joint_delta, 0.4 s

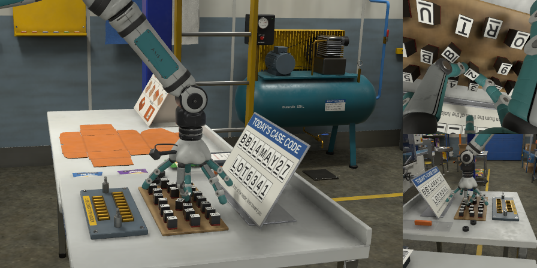R joints 6 67 74 0 39 -48, 686 -65 27, 0 -1 -100, 74 68 0, 86, tips 0 -19 147, 111 -36 130, 9 14 147, -69 95 129, -111 -36 130. Torso joints 863. Base. Camera 178 -1453 563, 35 90 -25, 93 -35 2

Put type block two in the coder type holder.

R502477517507506497485t500505498i501499499m497493496r500500500l499499499
